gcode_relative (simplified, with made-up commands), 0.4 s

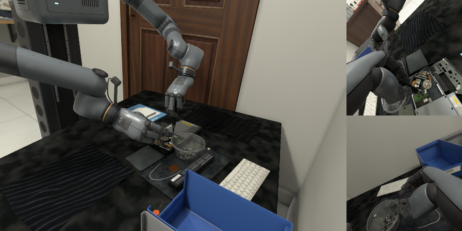R 542 -29 638, 30 81 -50, 94 -35 1, 8, tips 16 29 123, 25 64 125, 6 44 75, -13 40 67. L 484 124 629, 6 0 -100, -12 99 -1, 8, tips 17 -34 123, 24 -58 124, 6 -59 124, -14 -43 56. Base. Camera 882 -468 960, -50 74 -44, 81 59 7

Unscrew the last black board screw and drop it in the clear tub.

T2 G91 G1 X-2.0 Y4.6 Z-0.6 A-1.0 B-0.4 C-41.9 S0.0
